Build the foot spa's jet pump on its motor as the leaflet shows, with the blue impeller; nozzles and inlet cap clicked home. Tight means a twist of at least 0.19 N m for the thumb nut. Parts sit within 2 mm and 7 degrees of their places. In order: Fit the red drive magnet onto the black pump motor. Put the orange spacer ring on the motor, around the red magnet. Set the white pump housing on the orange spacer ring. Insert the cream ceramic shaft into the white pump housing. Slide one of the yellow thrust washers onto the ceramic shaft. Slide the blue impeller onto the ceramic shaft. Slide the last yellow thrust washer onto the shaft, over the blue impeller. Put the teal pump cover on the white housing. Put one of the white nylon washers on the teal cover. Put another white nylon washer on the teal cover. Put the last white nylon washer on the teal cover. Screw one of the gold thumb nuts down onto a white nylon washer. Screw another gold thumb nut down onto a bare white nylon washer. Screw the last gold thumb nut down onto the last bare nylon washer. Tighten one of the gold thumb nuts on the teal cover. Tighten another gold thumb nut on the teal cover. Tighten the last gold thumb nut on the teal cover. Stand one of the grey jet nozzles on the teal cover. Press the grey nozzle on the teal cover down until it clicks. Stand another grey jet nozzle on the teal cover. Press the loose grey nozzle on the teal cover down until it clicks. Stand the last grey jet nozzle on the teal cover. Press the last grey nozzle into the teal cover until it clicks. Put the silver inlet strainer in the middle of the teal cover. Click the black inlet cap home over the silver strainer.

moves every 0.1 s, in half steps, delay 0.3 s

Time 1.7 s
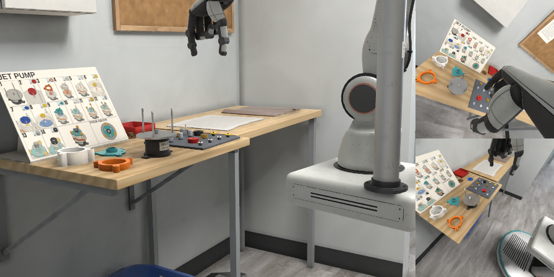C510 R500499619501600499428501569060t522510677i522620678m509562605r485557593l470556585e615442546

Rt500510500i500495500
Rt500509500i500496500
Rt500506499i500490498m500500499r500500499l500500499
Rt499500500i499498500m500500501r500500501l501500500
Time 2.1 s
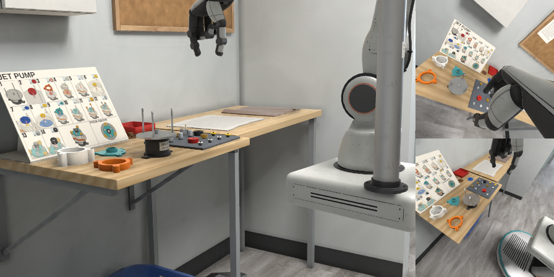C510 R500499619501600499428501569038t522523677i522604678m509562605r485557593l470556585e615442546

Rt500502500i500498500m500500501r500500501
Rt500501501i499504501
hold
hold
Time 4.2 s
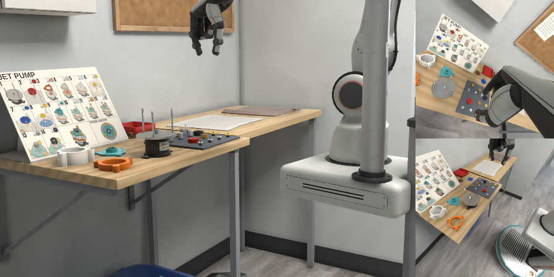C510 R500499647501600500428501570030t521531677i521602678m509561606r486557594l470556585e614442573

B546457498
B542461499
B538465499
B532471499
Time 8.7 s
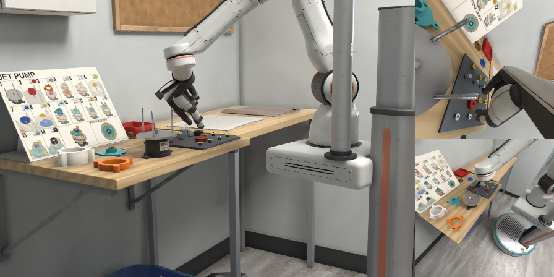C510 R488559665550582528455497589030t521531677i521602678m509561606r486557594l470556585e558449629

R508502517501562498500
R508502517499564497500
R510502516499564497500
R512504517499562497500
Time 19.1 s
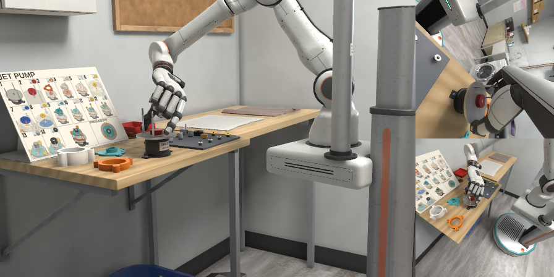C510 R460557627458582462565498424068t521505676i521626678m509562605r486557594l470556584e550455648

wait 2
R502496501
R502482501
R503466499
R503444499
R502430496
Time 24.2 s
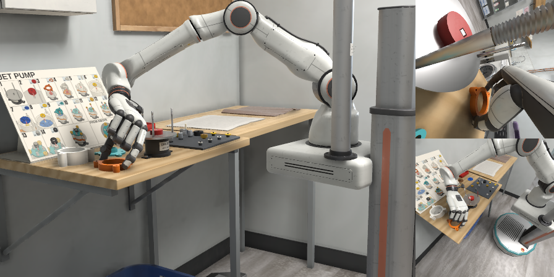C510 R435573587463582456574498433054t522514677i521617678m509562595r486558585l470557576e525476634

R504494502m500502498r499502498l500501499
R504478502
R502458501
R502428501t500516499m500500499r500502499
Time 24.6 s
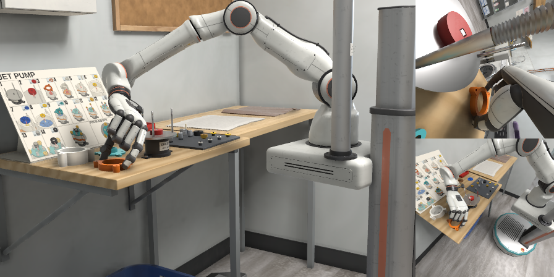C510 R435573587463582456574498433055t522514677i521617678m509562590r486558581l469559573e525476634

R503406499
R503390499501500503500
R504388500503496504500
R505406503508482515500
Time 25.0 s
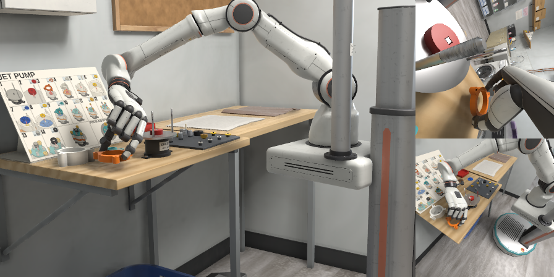C510 R435562587463582456574498433055t522514677i521617678m509564589r486561580l469559573e529471634

R506426505516470527500
R510456507520460534500
R511482510520454538500
R510494511520450538500
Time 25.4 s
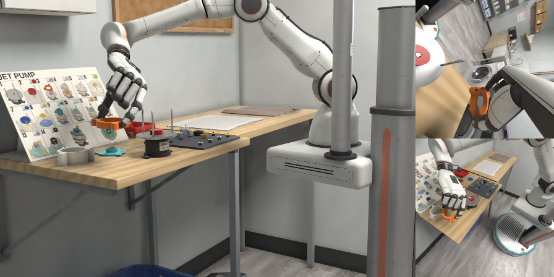C510 R435540588459580457579508440055t521514677i521617678m509564589r486561579l469559573e535465632

R510492511522448537500
R511490510521446534500
R513488510522446533500
R513486510521446530500
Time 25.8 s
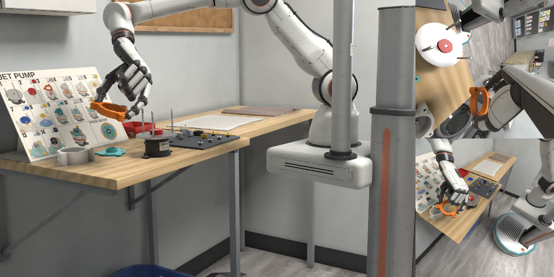C510 R437536589453574452588539474055t521514677i521617678m509564589r486561579l469559573e541459630

R513482510522444528500
R513482510523444526500
R515482511522444524500
R516480512523444522500
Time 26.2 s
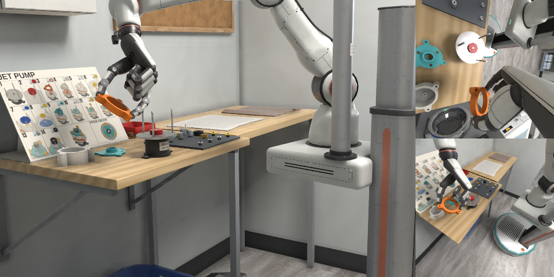C510 R439533591456570443577562517055t521514677i521617678m509564589r486561579l469559573e547455628

R518480513523442522500
R518478513525440518500
R518476513525442516500
R518476513526442515500
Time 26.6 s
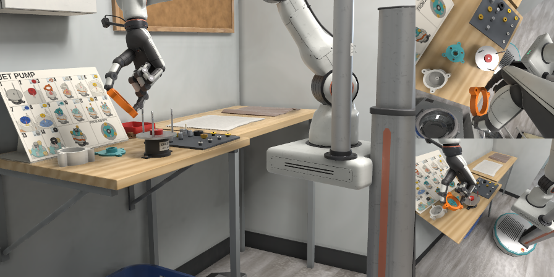C510 R443529594469573438548568556055t521514677i521617678m509564589r486561579l469559573e554451627

R520476518527442513500
R520474518526442510500
R520472518528442511500
R519472520529442509500
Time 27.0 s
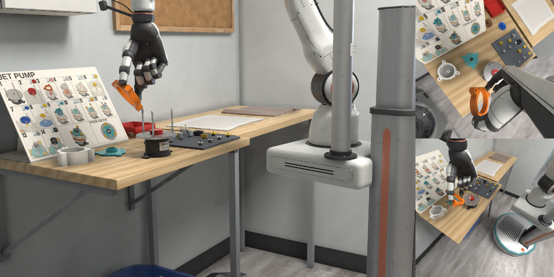C510 R448525597488581443507558581055t521514677i521617678m509564589r486561579l469559573e560448626

R518470522531442505500
R518470524533444505500
R518468524533446505500
R519466526534446503500
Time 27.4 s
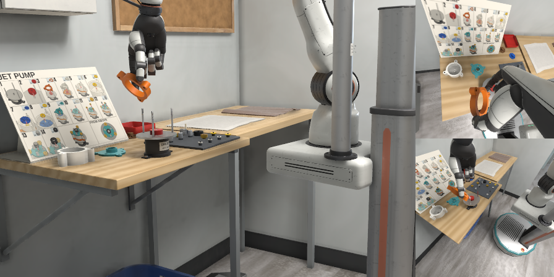C510 R453520602505591460464539585055t521514677i521617678m509564589r486561579l469559573e567445626

R516462527536446499500
R516460527538446498500
R515458529540448499500
R514456531541450497500
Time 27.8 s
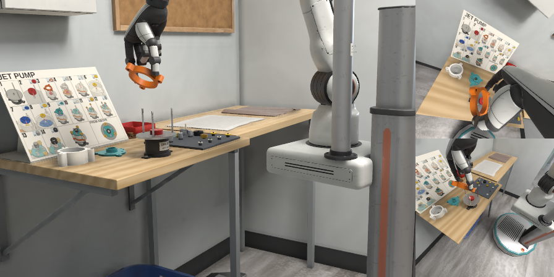C510 R456513610515598489430518569055t521514677i521617678m509564589r486561579l469559573e574443627

R511454529542450495500
R511456529545452494500
R511468527542456495500
R508520521532466497500
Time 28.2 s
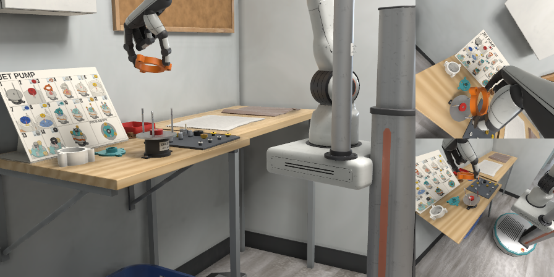C510 R459504618514596526407503538055t521514677i521617678m509564589r486561579l469559573e581441628

R506574516522476499500
R503604508512488499500
R502608501
R502610501
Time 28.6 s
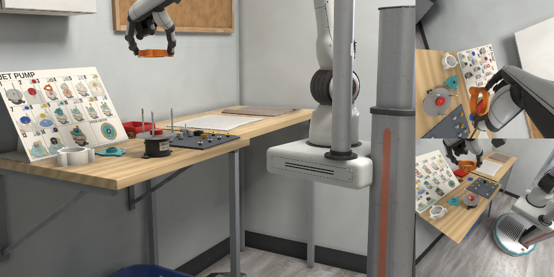C510 R460503625504584555400500508055t521514677i521617678m509564589r486561579l469559573e587441629

R502602501499500502500
R502580501
R503554499
R504526502
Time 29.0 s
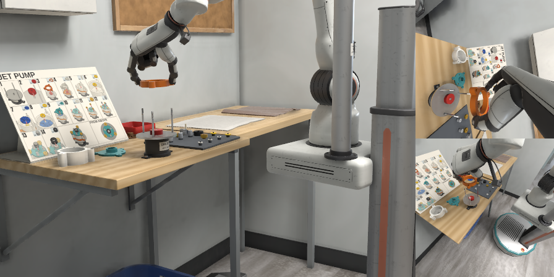C510 R460526626503581558400500505055t521514677i521617678m509564589r486561579l469559573e583441628

R504508502
hold
Rt502516499
hold
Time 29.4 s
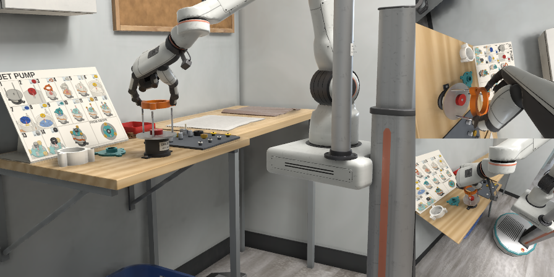C510 R460537626503582558400500505055t521514677i521617678m509564589r486561579l469559573e580442627

hold
hold
hold
R499498502
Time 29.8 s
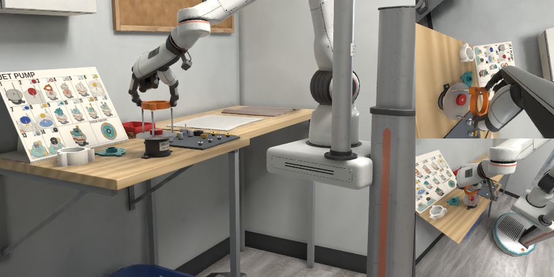C510 R460537626503582558400500505055t522514677i521617678m509564589r486561579l469559573e580442627

hold
hold
hold
R501502503
R500506504
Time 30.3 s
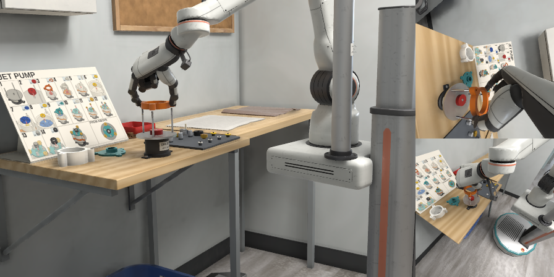C510 R460537626503582557400500505055t522514677i521617678m509564589r486561579l469559573e580442627

R500508504
R502508501
R502516501
R502524501
R502532501
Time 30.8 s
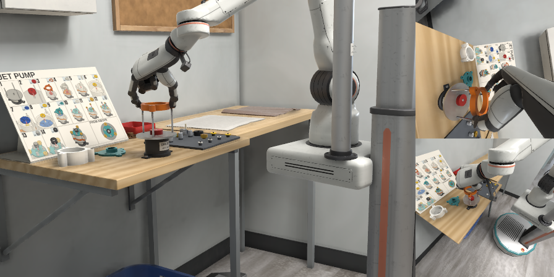C510 R460539626503582558400500505055t522514677i521617678m509564589r486561579l469559573e579442627

R502538501
R502540501t500516499
R502538501
R502538501
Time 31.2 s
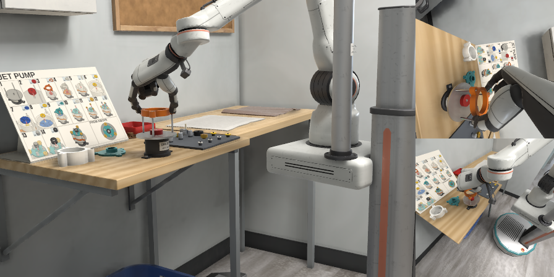C510 R460545626503582558400500505055t522514677i521617678m509564589r486561579l469559573e576443625

R502536501
R502528501
R502518501
R502508501500498500500
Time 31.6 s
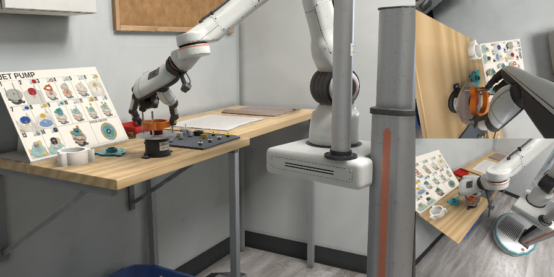C510 R460554626503582558400500505055t522514677i521617678m509564589r486561579l469559573e572444624

hold
hold
Rt500508500i501492500
R504500502t500499500i500499500
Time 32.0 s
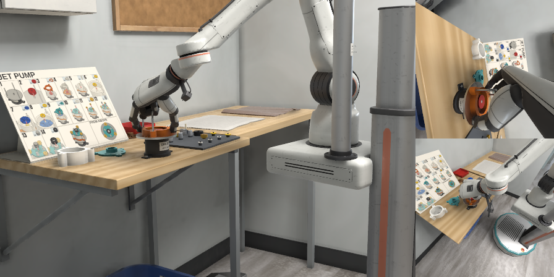C510 R460557626503582558400500505055t522514677i521617678m509564589r486561579l469559573e571444623

Ri500501500
Rt500499500i500501500
Rt500498500i500502500
Rt500497500i500502500
Rt500494500i500507500m500499506r500497504l501498503
Rm500499508r500495505l501496505
Rt500497500m500499508r500500507l501498508
Rm500500508r500499505l500500505
Rm500499508l500500503
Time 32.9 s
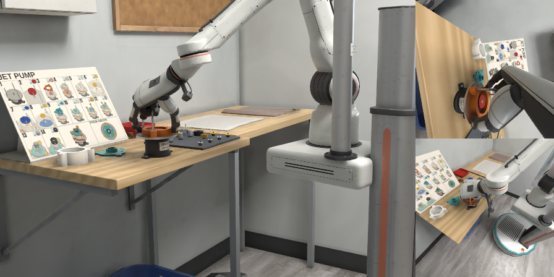C510 R460558626503582558400500505065t521507677i521625678m509563592r486559582l469558574e571444623

Rr500500503l500500502
R504498500r500500503l501500502
Rt500501500m500500501r500500503l501500502
R502484501r500500503l501500502
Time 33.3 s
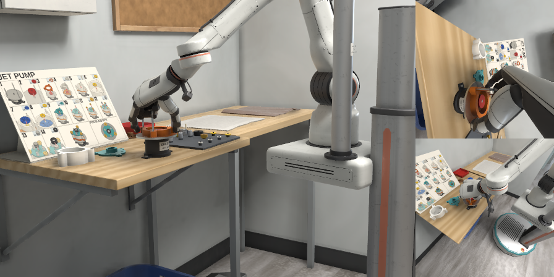C510 R460557626503582558400500505067t521506677i521627678m509562603r486557588l469556581e571444623

R501460503r500500503
R492436498496496500500l500499501
R475420493491490500500
R447436486483480499500
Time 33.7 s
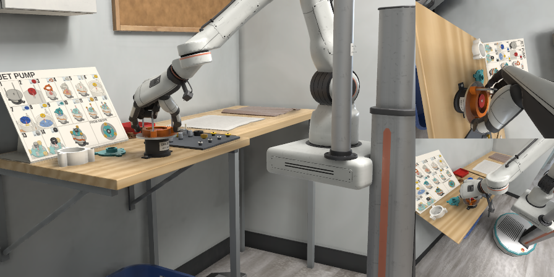C510 R460555626503582558400500505066t521506677i521627678m509561605r486557592l470556584e574443624

R423476480475470497500
R415506478475468497500
R424512482477472498500
R436512486478476499500
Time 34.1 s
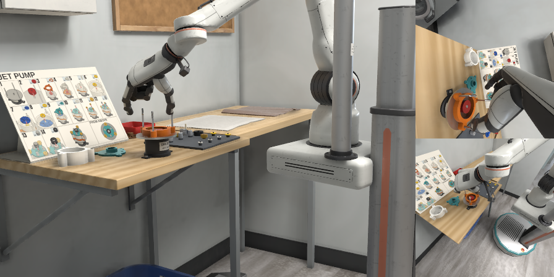C510 R451542623497587550400501493066t521506677i521627678m509561605r486557594l469555584e575443627

R441512485478476499500
R442514486479478497500
R442512488481478498500
R442514486481478498500
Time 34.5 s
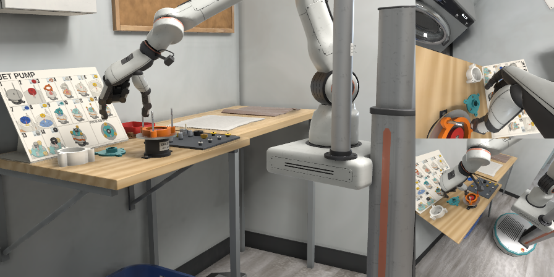C510 R434545618492594534404502472066t521506677i521627678m509561605r486557594l469555584e564446628

R434516485478476494500
R427518481477472492500
R423522480478472490500
R432530481480476491500
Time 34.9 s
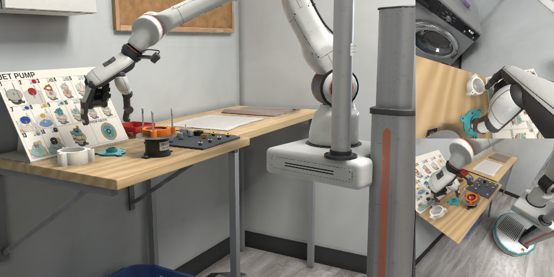C510 R421548614491598520410501456066t521506677i521627678m509561605r486557594l469555584e549454629

R441536484482478492500
R456540486486482493500
R475548493490490498500
R493542497494498499500
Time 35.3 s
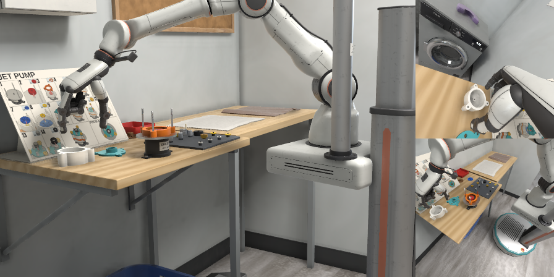C510 R405554609497600505421501439066t521506677i521627678m509561605r486557594l469555584e529471632

R503522499
hold
hold
hold
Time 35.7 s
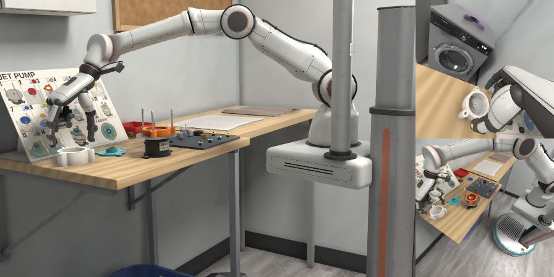C510 R400562607501600499425500434066t521506677i521627678m509561605r486557594l469555584e523479633

hold
R503500499
hold
hold
hold
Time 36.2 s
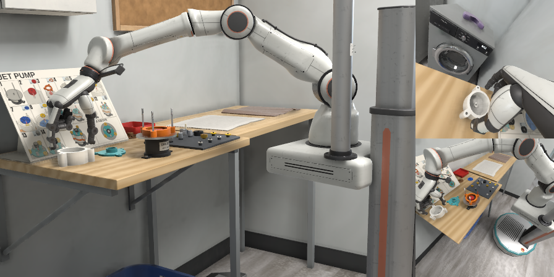C510 R400563607500600499425499434066t521506677i521627678m509561605r486557594l469555584e523479633

R504512500
R504526500
R503528499
R503518499
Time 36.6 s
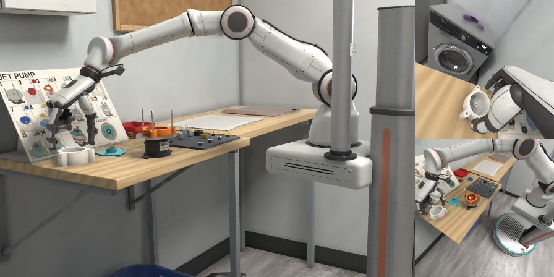C510 R400564607500600499425499434066t521506677i521627678m509561605r486557594l469555584e523479633

R503508499
hold
R502498501
hold
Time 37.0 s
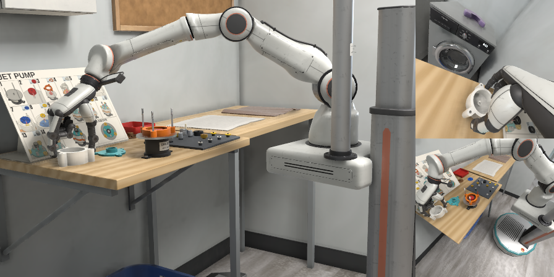C510 R400569606500600499425499434066t521506677i521627678m509561605r486557594l469555584e522481633

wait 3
R502496501
hold
R504496500
hold
hold
Rt500505500i501495500
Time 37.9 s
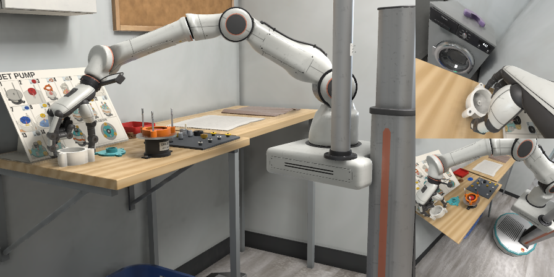C510 R400569607500600499425499434066t521506677i521627678m509561605r486557594l469555584e522481633

hold
Rt500504500i500495500
Rt500504500i500495500
Rt500504500i500495500
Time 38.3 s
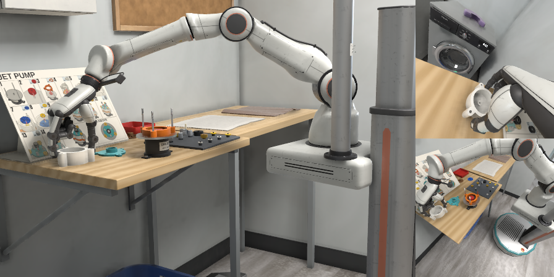C510 R400569606500600499425499434061t522510677i522623678m509561605r486557594l469555584e522480633

Rt500504500i500501500
Rt500502500i500497500
Rt500508500i500490500m500500497r500500497l501501497
Rt500513499i501484499m500499495r500500496l501501496
Rt500515499i501485499r500500496
Rt501516499i501484499m500500495r500500496l501501496
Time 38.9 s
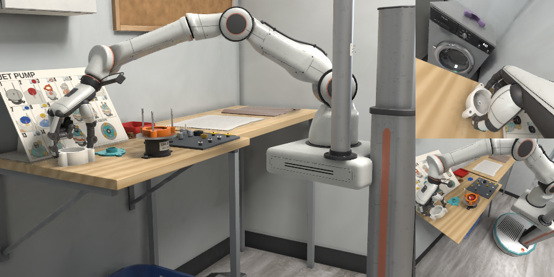C510 R400569606500600499425499434056t522513677i521620678m509561605r486557594l469555584e522480633

Rm500500495r500500496
Rt501516499m500500496r500501496l501501497
Rm500500496r500501496l500501497
Rm500500496r500501496l500501497
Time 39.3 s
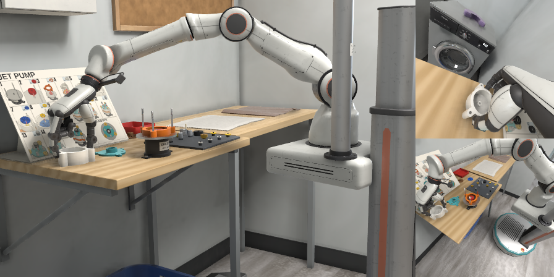C510 R400569606500600499425499434054t521514677i521617678m509561598r486557588l470557579e522480633

hold
Rm500501497r499501497l500501497
hold
R502486501m500502498r499502498l500501498
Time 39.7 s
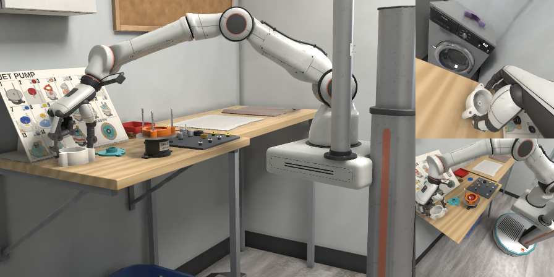C510 R400569606500600499425499434054t521514677i521617678m509561593r486558583l470558575e522480633

R502470501
R504442502
R508414502m500501499r500502499
R522398506502498501500
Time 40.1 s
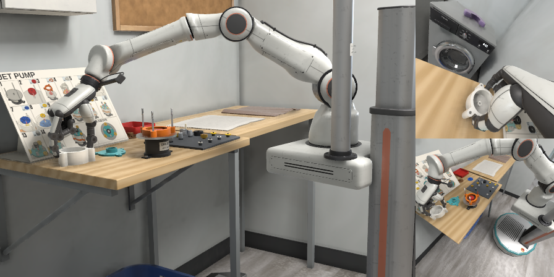C510 R400568607500600499425499434055t521514677i521617678m509563590r486560580l469559572e522480633

R542402513500494500500
R567416522500492500500
R584436528501490498500
R596452532499488497500
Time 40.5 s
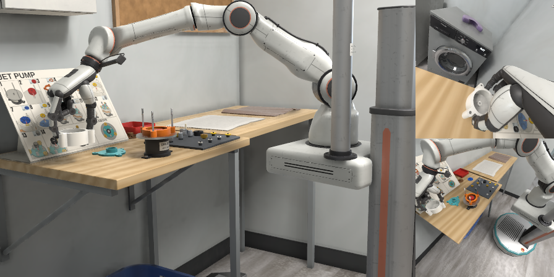C510 R403550607499600499426499433055t521514677i521617678m509564589r486561580l469559572e529471634

R599460533499486497500
R600460536500486496500
R599460533500488496500
R601462534500488496500
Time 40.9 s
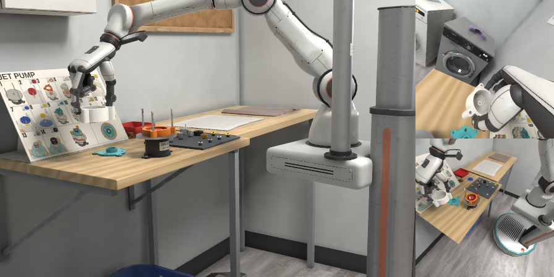C510 R421537614498600499431498428055t522514677i521617678m509564589r486561580l469559572e546456637

R602460532501486494500
R597472532501488494500
R593492533501488494500
R572514525500490496500
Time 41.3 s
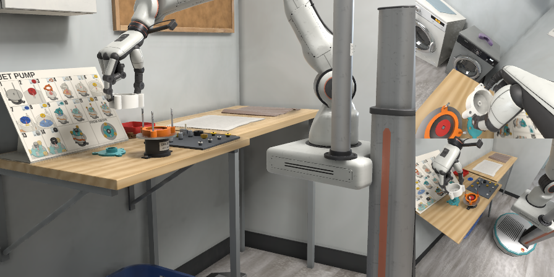C510 R442528621498600498438497421055t522514677i521617678m509564589r486561580l469559572e563447638

R536532513
R510534502
R502520501
R504504502
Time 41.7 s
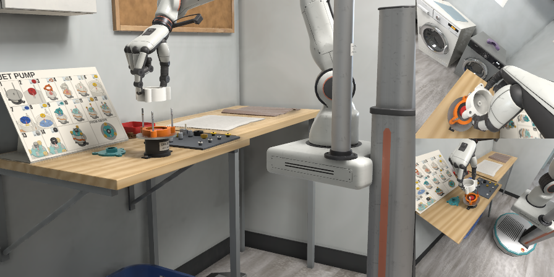C510 R459528627498600498444497417055t522514677i521617678m509564589r486561580l469559572e573443638

hold
hold
hold
R503502499
